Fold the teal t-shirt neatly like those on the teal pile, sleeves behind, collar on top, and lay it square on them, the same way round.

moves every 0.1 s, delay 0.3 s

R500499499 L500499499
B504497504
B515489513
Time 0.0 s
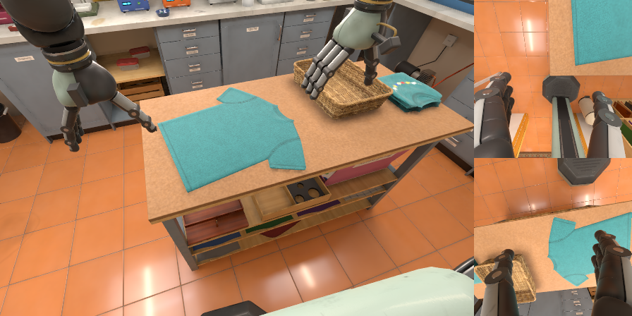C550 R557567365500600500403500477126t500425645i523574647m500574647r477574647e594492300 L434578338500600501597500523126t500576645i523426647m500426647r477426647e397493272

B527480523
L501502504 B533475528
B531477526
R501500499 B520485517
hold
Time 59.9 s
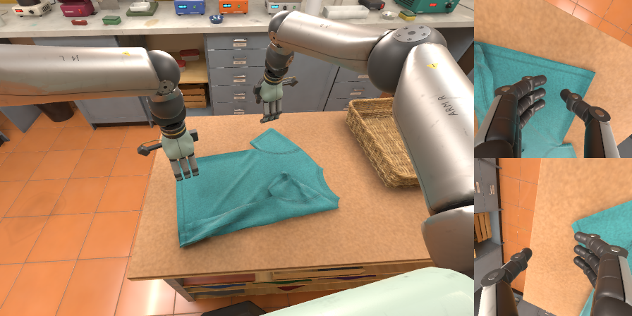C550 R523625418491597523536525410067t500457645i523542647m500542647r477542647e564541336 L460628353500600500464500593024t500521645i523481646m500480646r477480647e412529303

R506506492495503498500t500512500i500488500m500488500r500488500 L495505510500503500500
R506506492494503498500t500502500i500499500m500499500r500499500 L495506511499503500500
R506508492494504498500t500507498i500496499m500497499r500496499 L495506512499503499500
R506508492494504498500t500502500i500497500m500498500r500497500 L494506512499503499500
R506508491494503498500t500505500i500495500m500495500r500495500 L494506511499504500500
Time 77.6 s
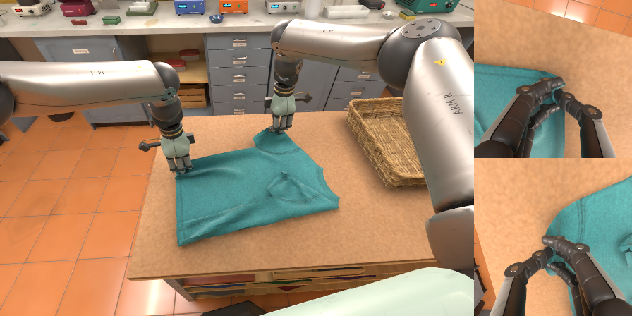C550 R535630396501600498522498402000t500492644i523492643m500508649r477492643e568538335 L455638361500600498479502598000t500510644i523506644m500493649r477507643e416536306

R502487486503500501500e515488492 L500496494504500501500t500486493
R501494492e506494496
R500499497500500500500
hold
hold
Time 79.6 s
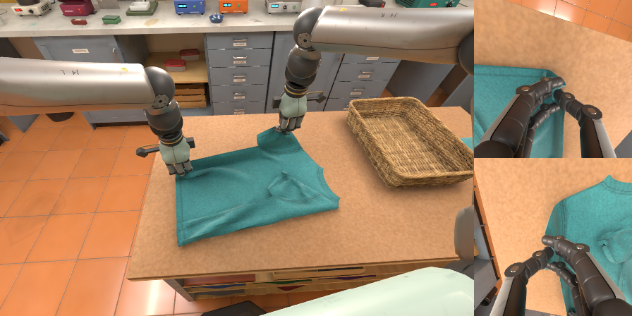C550 R537619384497599512521512403000t500492644i523492643m500508650r477492643e589530327 L456634357497599512479488597000t500510644i523506644m500493649r477507643e409531302

R504497476505500502500 L501498491506500501500
R504499475505500502500 L501499491506500501500
R504502475505500501500 L502499491506500501500
R504506476505500501500 L502500491506500501500
R504510477505500501500e515506490 L501500491505500501500
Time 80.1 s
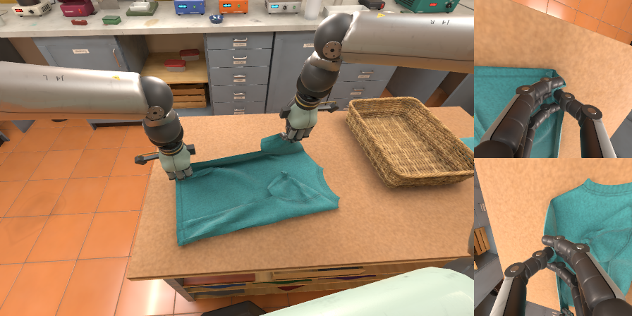C550 R539615372495597523521523405000t500492644i523492643m500508650r477492643e603530320 L457633353495597522479477595000t500510644i523506644m500493649r477508643e406530301

R504511479505500501500e513507491 L500501491505500501500
R503511481505500501500e512508492 L500501492505500501500
R503512482505500501500e510509493 L501502492505500501500
R503511483505500501500 L501502492505500501500
R503510483505500501500 L501503492505500501500
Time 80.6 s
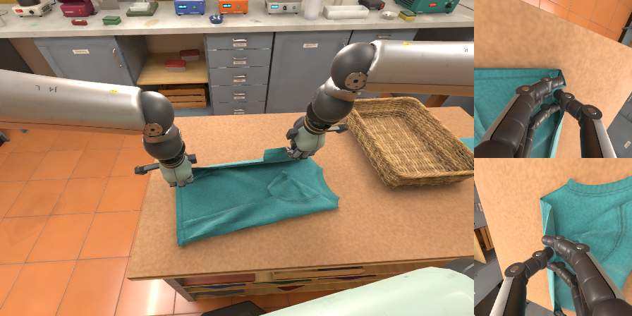C550 R542620361493594532520533408000t500492644i523492643m500508650r477492643e612533313 L458634349493594532480467592000t500509644i523506644m500493649r477508643e404529300

R503510482505500501500 L501503493505500501500
R502510483504500501500 L501503493505500501500
R502511485504500501500 L500503494505500501500
R502511486504500501500 L500503494504500501500
R502511487504500501500 L500503495503500501500
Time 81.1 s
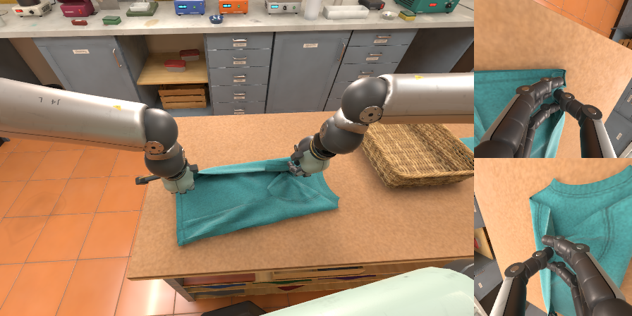C550 R544626352491591541519542411000t500492644i523492643m500508650r477492643e618538309 L458635346491591541481458589000t500509644i523507644m500493649r477508643e405530301

R502511489504500501500 L500503495504500501500
R501512491503499500500 L500504495504500501500
R501510493503500500500 L500503496503500501500
R500505496
R499501498
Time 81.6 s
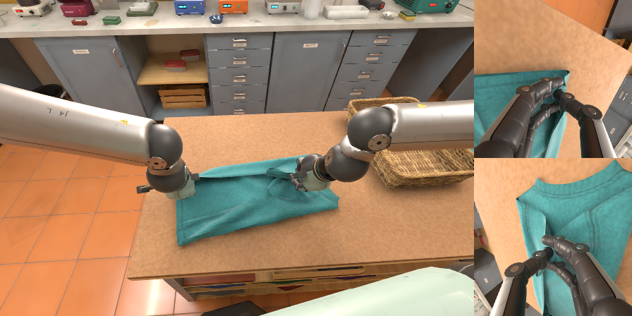C550 R545633346490587547518549415000t500492644i523492643m500509650r477492643e621544306 L459637344490587548482451585000t500509644i523507644m500493649r477508643e406531302

hold
hold
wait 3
R499499500
hold
hold
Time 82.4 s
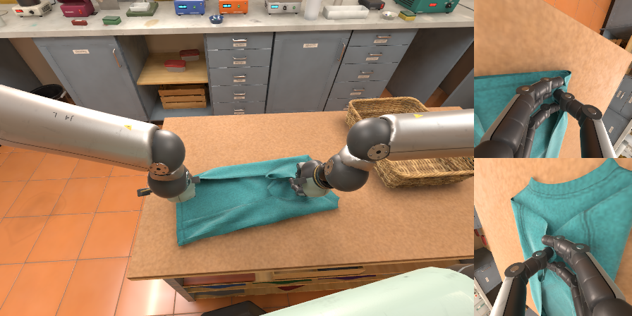C550 R545636345490587549518550415000t500492644i523492643m500509650r477492643e622546305 L459638344489586549482450585000t500509644i523507644m500493649r477508643e408532302

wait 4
Re502509499
Re503517496
R499499498e503516497
Re503515497
Re502515498
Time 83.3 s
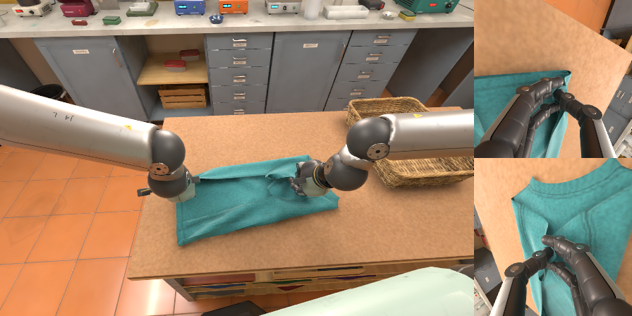C550 R545636345490587549518550415000t500492644i523492643m500509650r477492643e622548305 L459638344489587549482450585000t500509644i523507644m500493649r477508643e408532302

Re501515498
Re502515497
Re502514497
Re501514498
Re501514498
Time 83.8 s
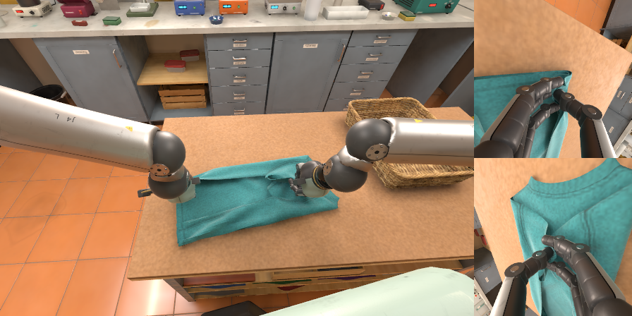C550 R545636345490587549518550415000t500492644i523492643m500509650r477492643e623556303 L459638343489587549482450585000t500509644i523507644m500493649r477508643e408532303

Re501514498
Re500514498
Re500515498
R499499499e500515497
Re499515497
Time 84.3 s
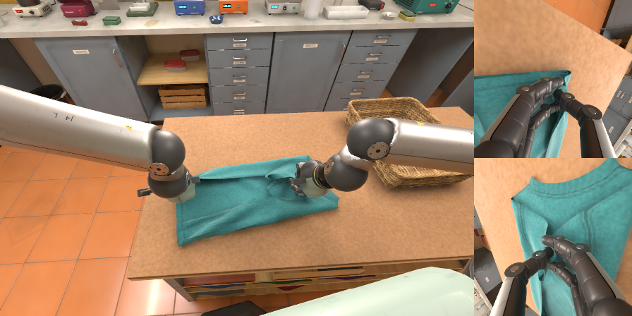C550 R545636345490587549518550415000t500492644i523492643m500509650r477492643e624564301 L459638344489586549482450585000t500509644i523507644m500493649r477508643e408532302

R499499497 L500500498
R500500495501500500500 L500501496501500500500
R500500494 L499501495
R501500492501500501500 L500501495501500500500
R501499492502500501500 L500500495502500500500
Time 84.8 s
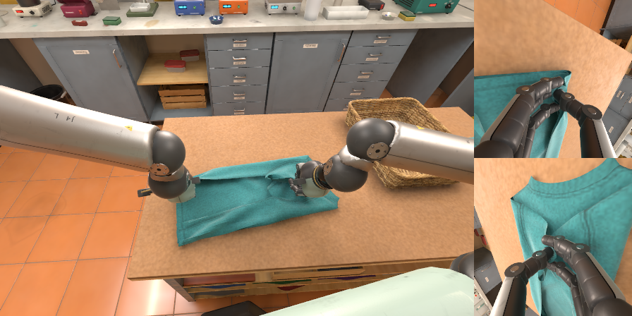C550 R545636345490587549519550415000t500492644i523492643m500509650r477492643e624571300 L459639343489587549482450585000t500509644i523507644m500493649r477508643e408532303

R502499492 L500500495
R500500493501499500500e501513494 L500501495501500500500
R499501494e499527491 L499501496e504499501
R501501496e498522492 L499500498501500500500
R501499498501501500500e499509496
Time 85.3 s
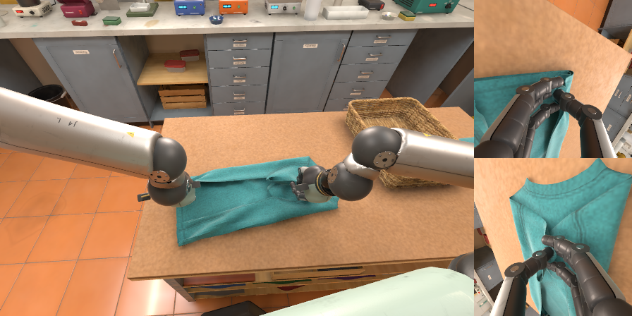C550 R546636342489585551518552417000t500492644i523492643m500509650r477492643e626570297 L459639342489585551482448583000t500509644i523507644m500493649r477508643e408533303

Re499503500
hold
hold
hold
R500499499
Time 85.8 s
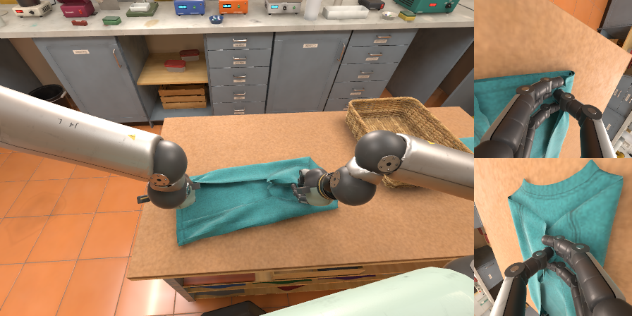C550 R546636340489585552518553417000t500492644i523492643m500509650r477492643e625577294 L459639341489585552482447583000t500509644i523507644m500493649r477508643e409532303

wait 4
Rt500512494i500501500m500484493r500501500 Lt500487493i500500499m500515493r500499500
R499498499t500503497i500510502m500494495r500510502 L500498498t500496497i500491501m500505496r500490502
Rt500491500i500519503m500506497r500518503 Lt500507500i500479503m500493498r500478504
Rt500485501i500523503m500512497r500523503 Lt500513501i500480502m500487498r500474503
Rt500484502i500523502m500513498r500520502 Lt500515502i500480502m500486498
Rt500490502i500514502m500509500r500514502 Lt500510501m500490499
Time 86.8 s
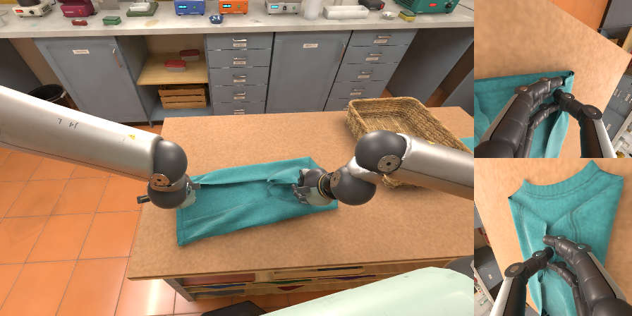C550 R546636340489585552518553417000t500492643i523496643m500509649r477497644e626577294 L459639341489585552482447583000t500509644i523503644m500492648r477503644e409532303

Ri500507501r500508501 Lm500496500r500495500
Rt500499500m500501500
L499499499
hold
R499498500 L499498499
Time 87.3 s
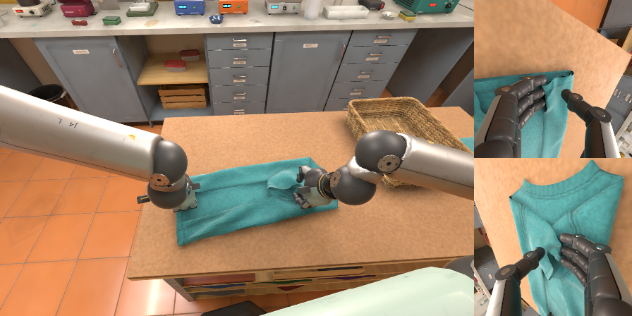C550 R546636340489585552518553417026t500477645i523520647m500521647r477520647e625577294 L459639341489585552482447583027t500523645i523480646m500478646r477480646e409532303

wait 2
L500498499
R500498499
L499498499
R499498499 Lt500499500
L499498498
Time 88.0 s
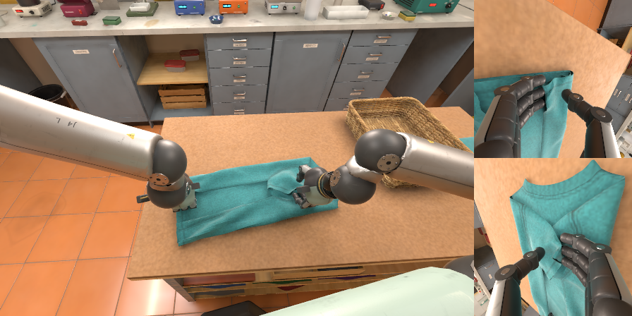C550 R546636341489585552518553417026t500478645i523521647m500521646r477521647e625577294 L459638341489585552482447583027t500523645i523479647m500479647r477479646e409531303

L500498497
L500497496
L500497496
L500498497
hold
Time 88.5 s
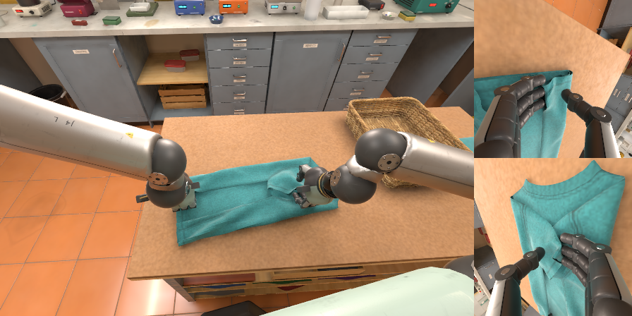C550 R546636341489585552518553417026t500478645i523521647m500521646r477521647e625577294 L459638340489585552482447583027t500523645i523479647m500479647r477479646e409531303

R500499499499500500500
hold
hold
hold
hold
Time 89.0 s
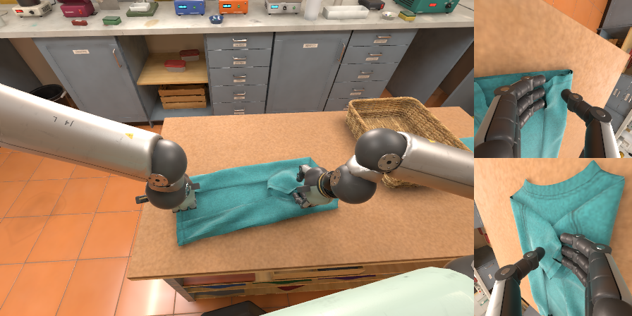C550 R546636341489585551518553417026t500478645i523521647m500521646r477521647e625577294 L459637340489585552482447583026t500522645i523479647m500479647r477479646e409531303

R497498496497499499500e499485511 L500498496496500500500
R498497493494499498500e498473518 L500497494493500499500
R501495493492500498500e495469517 L500495494492500498500
R502495491491500498500e496471513 L501494493491500498500
R502492492491500498500e495472512 L501491493491500498500
R502490493491500498500e494472511 L501490493491500498500
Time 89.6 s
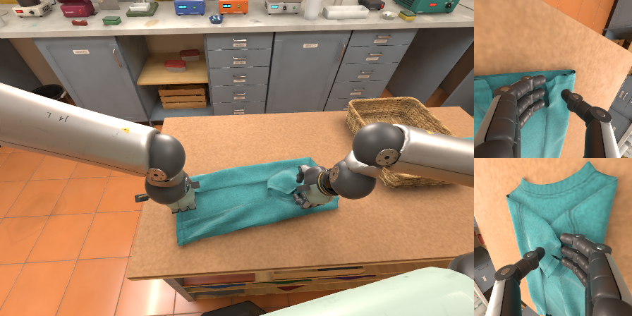C550 R546635339489588546519547414026t500478645i523521647m500521646r477521647e625570298 L460637338490588546481453586026t500522645i523479647m500479647r477479646e408530302

R501488495491500497500e492473513 L500488495491500498500
R500486497492500497500e493475511 L500487497491500498500e496496496
R500490498494500499500e495484506 L499491499e497496497
L500496499498500499500
hold
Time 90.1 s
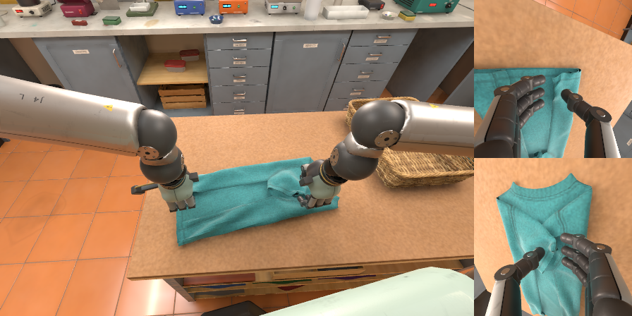C550 R547631335493595531521531407026t500478645i523521647m500521646r477521647e623555305 L460631335493595530480469593026t500522645i523479647m500479647r477479646e404526299

hold
R499498499 L499499499
R498495499e497496503 L499496499e500498501
R499490499e498490503 L499490499e501492501
R500483499e498484502 L499484499e501485501
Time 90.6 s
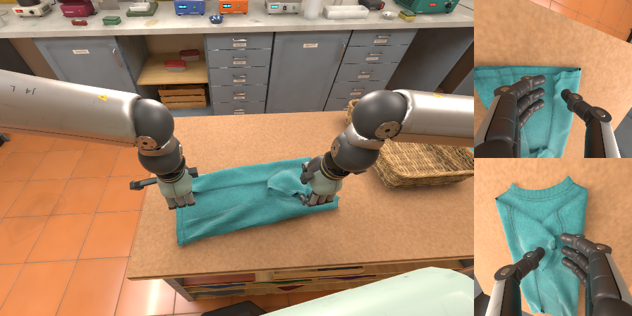C550 R548629335494596527521528406026t500478645i523521647m500521646r477521647e622551305 L461630335494596527480473594026t500522645i523479647m500479647r477479646e403525298

R500477499e499479501 L499477498e501479500
R499472498e499476502 L499472498e500476499
R499472498e498476502 L499472499e500476499
R499474499e498477502 L499474499e501477500
R500477499e499478502 L500477499e501479501
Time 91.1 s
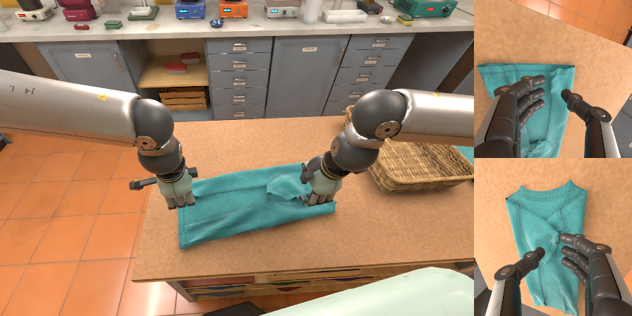C550 R548629335494596527521528406026t500478645i523521647m500521646r477521647e622552306 L460629335494596527480473594026t500522645i523479647m500479647r477479646e403526298

R500478499e499478502 L500479499e501480501
R500478499e499479502 L499479499e501480501
R499477499e498478502 L499477499e500478500
R499477498e498478502 L499477498e500479500
R499478499e499479502 L499478498e501480501
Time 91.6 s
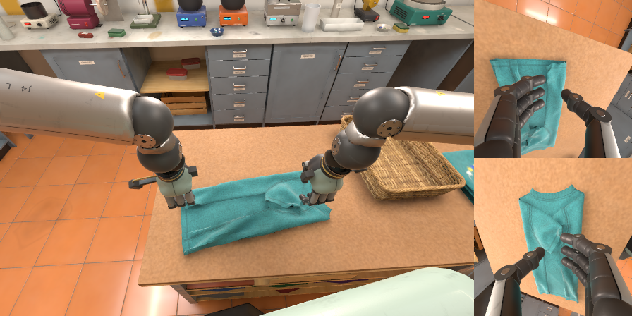C550 R548628335494596527521528406026t500478645i523521647m500521646r477521647e622551306 L461629335494596527480473594026t500522645i523479647m500479647r477479646e403525298

R500482499e499481502 L499483499e501482502
R500489499e499487502 L499490499e502489502
hold
hold
L500498499
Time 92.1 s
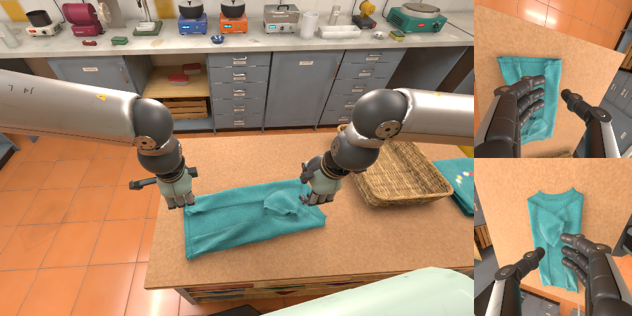C550 R548629335494596527521528406026t500478645i523521647m500521646r477521647e622552306 L460630335494596527480472594026t500522645i523479647m500479647r477479646e403526298

hold
hold
R491501495500502500500t500497500i500503500m500502500r500503500e490496511 L496501497500502500500t500503500i500497500m500498500r500497500
R483503492499504500500t500493500i500507500m500506500r500506500e481493521 L492503496499504500500t500507500i500493500m500494500r500494500
R479504491499505500500t500491500i500508500m500508500r500508500e474490525 L490504495499505500500t500509500i500492500m500492500r500492500
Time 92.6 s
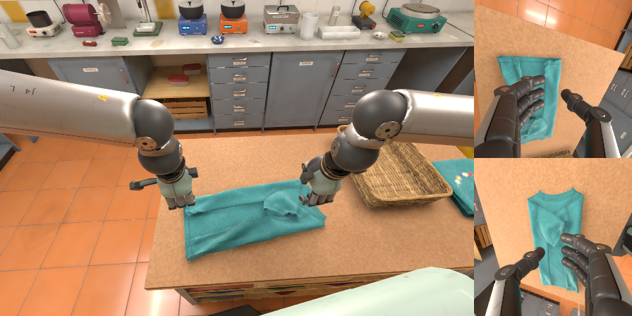C550 R548629335494596527521528406026t500478645i523521647m500521646r477521647e622551305 L461630335494596527480473594026t500522645i523479647m500479647r477479646e403525298

R477505490499506500500t500493500e472487526 L489505495499505500500t500507500
R475505488499506500500e466484528 L489506494498506500500
R473506487498507500500e460481529 L488506494498507501500
R471507486498507500500i500501500e455478528 L487507493498507501500
R469507486498508500500e450477526 L487506494498507500500
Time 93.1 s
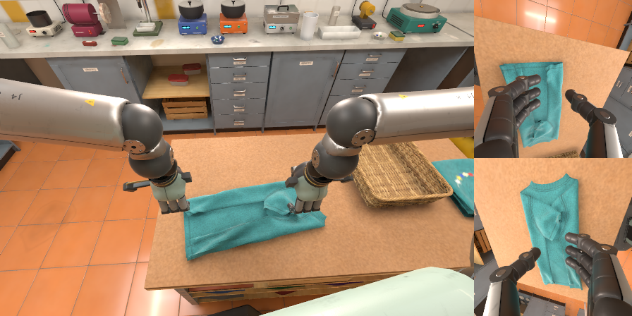C550 R538632331496596526512526404041t500470645i523528647m500529646r477529647e612546315 L457632333496597525487474596041t500530645i523472647m500471647r477472646e399526296

R467507485498508501500e445479522 L486507493498508500500
R466508485498508501500e444487518 L485508492498509500500
R465508484497509501500e445493514 L485508492498509500500
R463510483497510501500e443493511 L485508492498509500500
R463510484498510501500e444497507 L484509493498510501500
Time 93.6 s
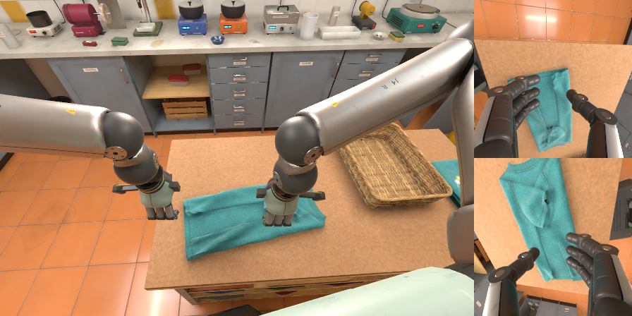C550 R522636324499597523498523403043t500469645i523529647m500529646r477529647e586535330 L450637330498598522502478598043t500531645i523471647m500470647r477471646e393528293

R462509484498509501500 L484509493498510501500
R461509482497509501500 L484509492498510500500
R462509483497510501500 L485509492497509500500e483512489
R462510482497510501500 L484509492497510501500e483517489
R463510483498509501500 L484509493498510501500
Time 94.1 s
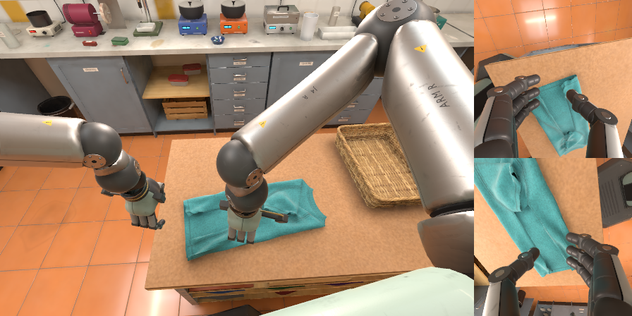C550 R501642316501598518480518404043t500469645i523529647m500530646r477529647e555533336 L441642326501598518520482596043t500531645i523471647m500470647r477471646e385531288

R463510484498509501500 L485509492498509501500
R465509484497509501500e465511492 L486508493498509500500e488511489
R466508484497509501500e465500488 L487508493498509500500e487516489
R467509484498509501500e465499486 L486508493498509501500e490513491
R468508486498509501500e470506487 L487507493498508501500
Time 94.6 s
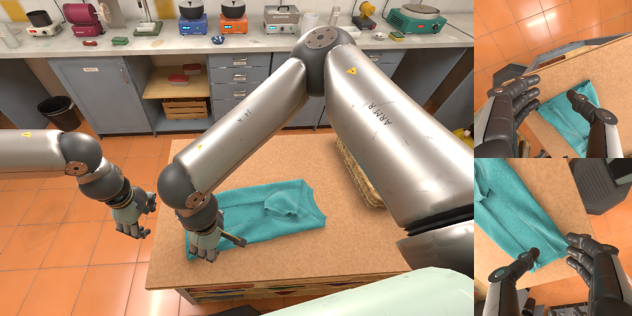C550 R481648307503599513463513408043t500469645i523529647m500530646r477529647e532541334 L432648322502599513537487592043t500531645i523471647m500470647r477471646e378537282

R470508487498508501500 L488507494498508500500
R473507488498507501500 L490507495498508500500
R475506488499507501500 L490506495498507501500e494507494
R477506488499506501500e484517491 L491505495498506501500e494510494
R478506489499506501500 L491505495499505501500e496509495
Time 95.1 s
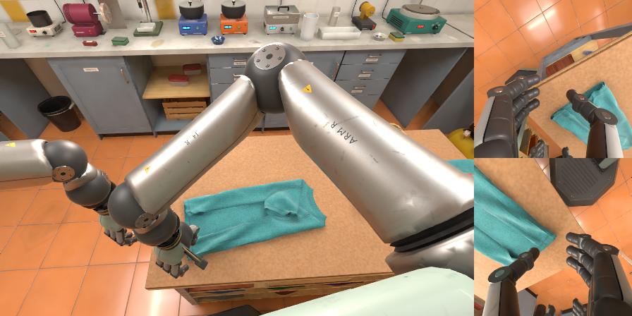C550 R463653299504600508448509415043t500469645i523529647m500530646r477529647e514543327 L425652319504600508552491585043t500531645i523471647m500470647r477471646e372542277

R481505491498505501500 L493504496499505501500e495505495
R484503493499504501500 L494503496499505500500
R491502496 L497502497
R498501497500501501500
hold
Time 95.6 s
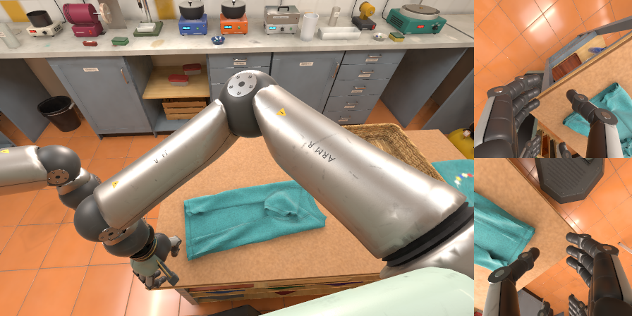C550 R450657294504600505439506421043t500469645i523529647m500530646r477529647e505551322 L420656317503600505561494579043t500531645i523471647m500470647r477471646e369546274

hold
hold
hold
hold
R502499500 L502499500
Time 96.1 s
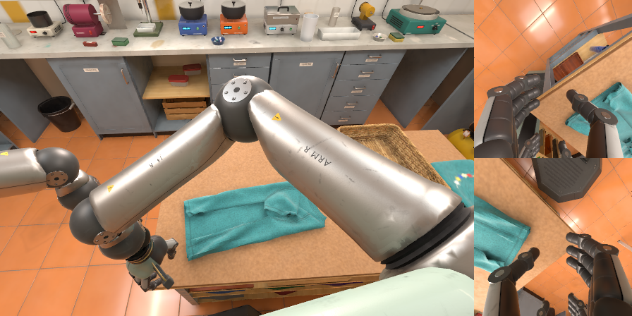C550 R449658293504600504437506422043t500469645i523529647m500530646r477529647e503552321 L419657317503600504562494578043t500531645i523471647m500470647r477471646e369547273

hold
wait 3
B500501497
B500505489
B499511476
B499516463
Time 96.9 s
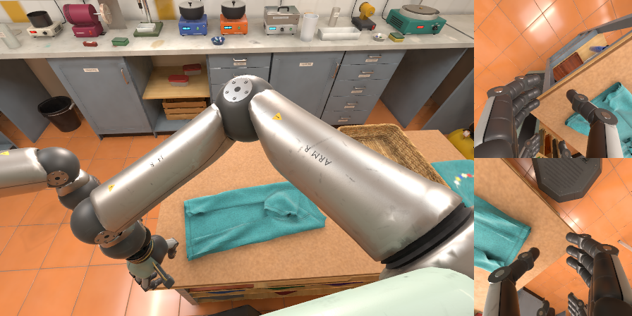C550 R449657294504600504437506422043t500469645i523529647m500530646r477529647e503552321 L419657317503600504562494578043t500531645i523471647m500470647r477471646e369547273

L500499499 B499521453
B499525443
B498528435
B498531430
B499533425
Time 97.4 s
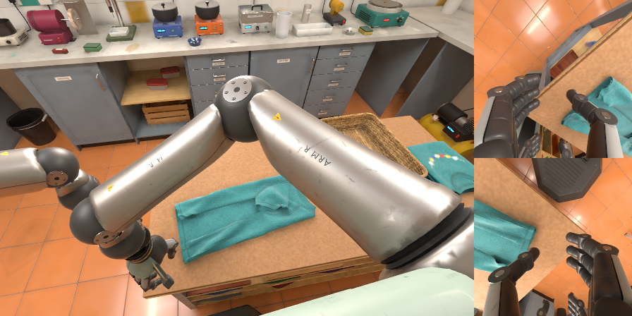C550 R448657294504600505437506422043t500469645i523529647m500530646r477529647e502552321 L419657317503600504562494578043t500531645i523471647m500470647r477471646e368547270

B499533424
B499533426
B499532428
B499530431
B499526440
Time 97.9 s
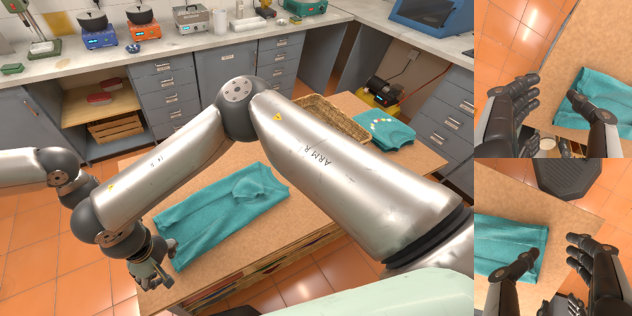C550 R449657294504600504437506422043t500469645i523529647m500530646r477529647e502552321 L419657317504600504562494578043t500531645i523471647m500470647r477471646e369547270

B499523448
B499518459
B499513470
B499507483
hold
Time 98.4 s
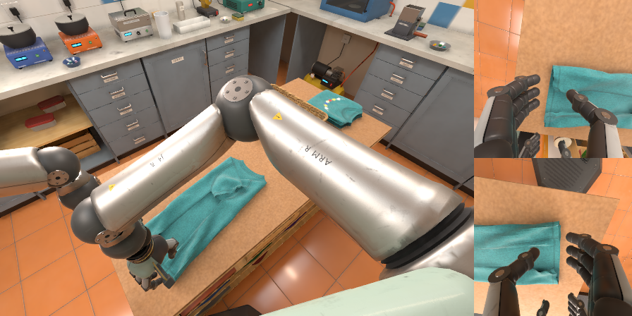C550 R449657294504600504437506422043t500469645i523529647m500530646r477529647e503552321 L419657317503600504562494578043t500531645i523471647m500470647r477471646e369547271

hold
hold
hold
hold
R501505499 L501505499
